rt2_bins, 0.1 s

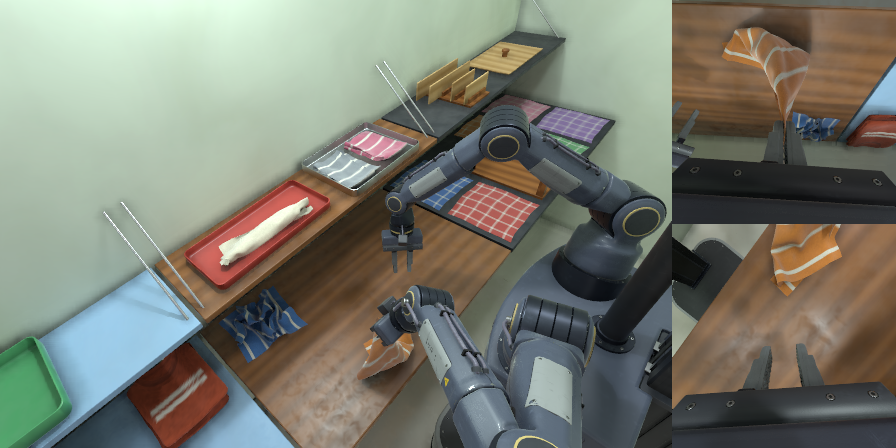R 467 65 139, -19 20 -96, 72 69 0, 29. L 346 309 255, 51 -3 -86, 6 100 0, 2. Base. Camera 50 659 1013, 55 -48 -69, -72 -69 -10

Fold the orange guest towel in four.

0 128 135 127 127 127 134 187 125 131 125 127 131 138 255 128 128 128
